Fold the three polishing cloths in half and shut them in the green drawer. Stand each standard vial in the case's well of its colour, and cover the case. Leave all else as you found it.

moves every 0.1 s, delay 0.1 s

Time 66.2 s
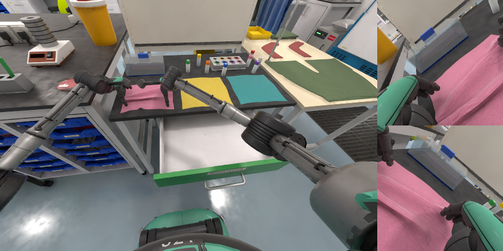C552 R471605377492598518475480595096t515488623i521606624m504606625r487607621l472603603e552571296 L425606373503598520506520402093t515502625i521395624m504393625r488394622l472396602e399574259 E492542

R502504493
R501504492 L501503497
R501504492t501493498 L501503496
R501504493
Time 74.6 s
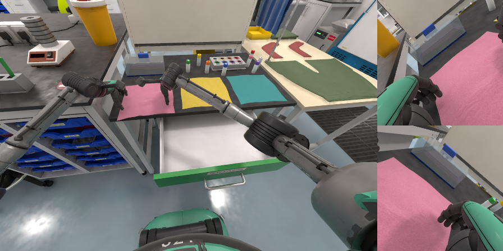C552 R472602375493599512474486596069t515504625i521588626m504589625r487589621l473590609e551570297 L424604364503599514508514401069t515495625i521411625m504410625r488411622l473410609e395574255 E492542

R500501511495499500500t499500500i500500499m500499500 L501501512496498500500t500493500i500505500m500503500
R500500511495499500500t500513499i500495500m500497500 L501501512496498499500t500503500i500499500
R500501510496499499500t500495499i500506500m500503500 L501501511495498499500i500499500
R500501509496499499500m500502500 L501501509495498500500
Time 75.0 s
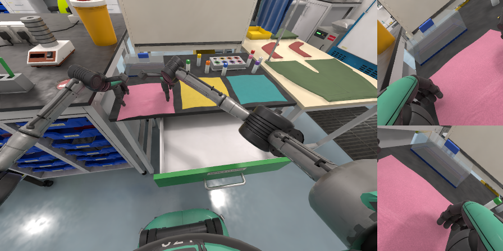C552 R472603379494600505472493596056t515513625i521583625m504585625r487588621l473590609e547566298 L424604368504600508511508401063t515491625i521414625m504413625r488412622l473412610e399572261 E492542

R500501507496499500500t500493500 L501502507496499500500
R501503504497500500500 L500504504497499499500
R500505501498500500500 L500505502498499499500
R500507500 L500506500
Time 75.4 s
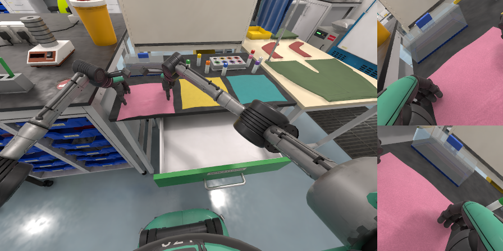C552 R472604381495600500472498596066t515507625i521587625m504587625r487588621l473590609e544564299 L424605371505600502513502401066t515494625i521413625m504413625r488412622l473413610e402571264 E492542

R500507500 L500507500
R500505500
L500502500
hold
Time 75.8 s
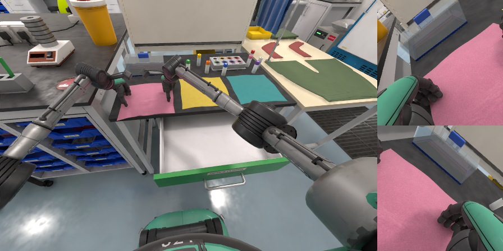C552 R472606382494600500472499596066t515506625i521587625m504587625r487588621l473590609e543565299 L424608371505600502513501401066t515494625i521413625m504413625r488412622l473413610e402572264 E492542

hold
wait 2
R501499499 L501499499
hold
hold
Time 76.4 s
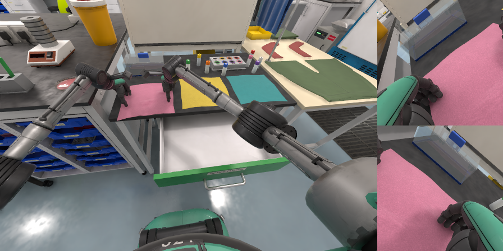C552 R472606381494600500472499596066t515506625i521587625m504587625r487588621l473590609e544565299 L424608371505600502513501401066t515494625i521413625m504413625r488412622l473413610e402572264 E492542

hold
R500501500 L500500500
R500502500 L500502500
R500503499 L500503500
R500503499 L500503499499500500500
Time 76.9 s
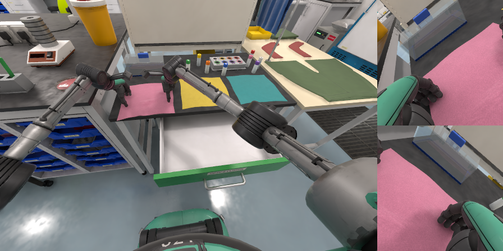C552 R472606382494600500472499596066t515506625i521587625m504588625r487588621l473590609e543565299 L424608371505600502513502401066t515494625i521413625m504413625r488412622l473413610e402572264 E492542

L500504499
R500504500499500499500 L500504500
hold
hold
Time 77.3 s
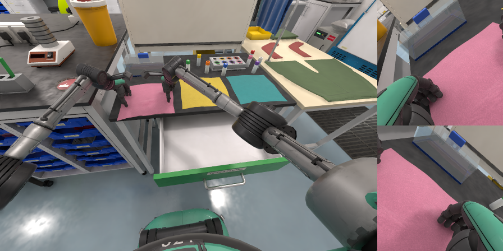C552 R472607382495600500472499596066t515507625i521587625m504588625r487588621l473590609e543565299 L424608371505600502513501401066t515493625i521413625m504412625r488412622l473413610e403572265 E492542

R500504500 L500505500
Rm500499501
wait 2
Rt500504500i500495500m500495501r500495500l500495500 Lt500496500i500505500m500505500r500505500l499502500
Rm500495500 Ll499502500
Rr500495500l500495500 Li500505500r500505500l499501499
Rt500504500i500495500m500495500r500495500l500495500 Lt500495500i500505500m500505500r500505500l500498498
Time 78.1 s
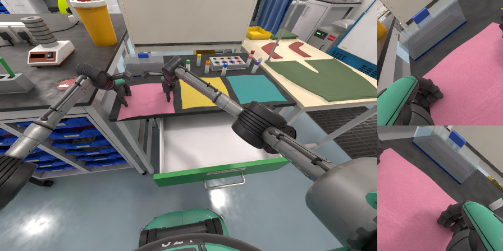C552 R472606382495600500472498596062t515508625i521583625m504587625r487584621l473585609e543565299 L424608371505600502513501401063t515494624i521417625m504414625r488416622l473417611e403572265 E492542

Ri500495500m501500500r500495500l500495500 Li500505500r500505500l499496498
Rt500504500i500495500r500495500l500495500 Lt500499500i500505500m500505500r500505500l499495498
Rt500504500i500495500r500495500l500495500 Li500505500r500505500l499492498
Rt500504500i500495500r500495500l500495500 Lt501500500i500505500m500505500r500505500
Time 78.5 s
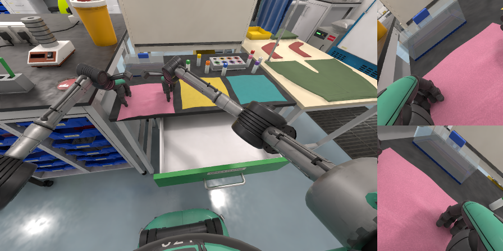C552 R472607382495600500472499596058t515510625i521577626m504588625r488578621l473578609e543565299 L424608371505600502513501401059t514494624i521423625m504415625r488423622l473416611e402572265 E492542

Rt500505500i500495500m500500501r500495500l500495500 Li500505500m500505500r500505500
Ri500495500r500495500l500495500 Li500505500r500505500
Ri500495500r500495500l500495500 Li500505500m500505500r500505500
Rt500505500i500494500r500495500l500495500 Li500505500m500505500r500505500
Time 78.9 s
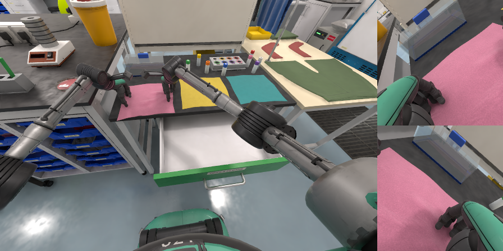C552 R472606382495600500472498596052t515512625i521571626m504588625r488571621l473572609e543565299 L424608371505600502513501401056t515494624i521430625m504416625r488429622l473410609e403572265 E492542

Rt500505500i500494500r500495500l500495500 Li500505500r500505500
Rt500506500i500494500r500495500l500495500 Li500505500m500501500r500505500
Rt500506500i500494500r500495500l500495500 Li500505500r500505500
Rt500507500i500494500r500495500l500495500 Li500505500r500505500
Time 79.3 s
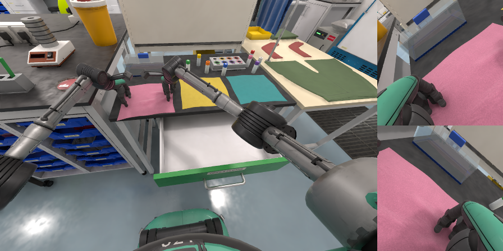C552 R472606382495600500472498596047t515514625i521564626m504588625r488566621l472566609e543565299 L424608371505600502513501401053t515494624i521435625m504416625r488434622l473410609e402572265 E492542

Ri500494500r500495500l500495500 Li500505500r500505500
Rt500507500i500494500r500495500l500495500 Li500505500m500501500r500505500
Rt500508500i500494500r500495500l500495500 Li500505500r500505500
Rt500509499i500494500r500495500l500495500 Li500506500r500505500
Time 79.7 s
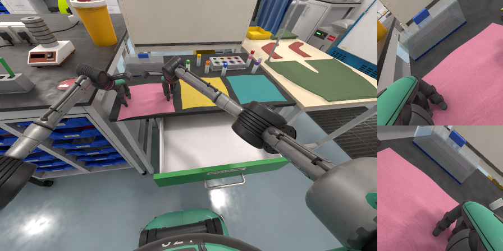C552 R472606382495600500472499596041t515517625i521557626m504588625r488560621l472560609e543565299 L424608371505600502513501401050t515494624i521441626m504416625r488440622l472410609e402572265 E492542

R500504500t500504499i500494499r500495500l500495500 L500506500i500506500r500505500
Ri500493499r500495500l500495500 Li500506500m500501500r499505500
Ri500494499r500495500l500495500 Li500506499r499505500
Rt500505500i500499500m500499500r500510500l500508500 L500505499i500507498r500506500
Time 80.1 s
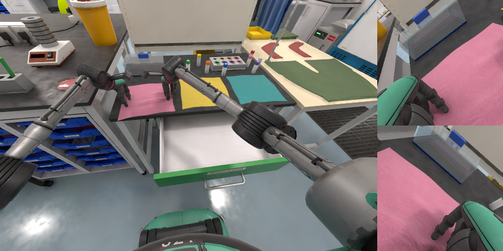C552 R472606382495600500472498596032t515521624i521549625m504588625r487553622l472553609e543565299 L424608371505600502513501401047t515494624i521447626m504417625r487447622l472410609e403572265 E492542

Rt500510499i499498499m500498500r500511500l501513500 Lt500493500i500504498m500501500r500491500
Rt500506500i500499500m500495500r500495500l500499500 Lt501489500i500503499m500503500
R500504500t500506500r500495500l501494500 Lt501486500i499503499m500504500
Rt500505500r500494500l501493500 Lr500497500
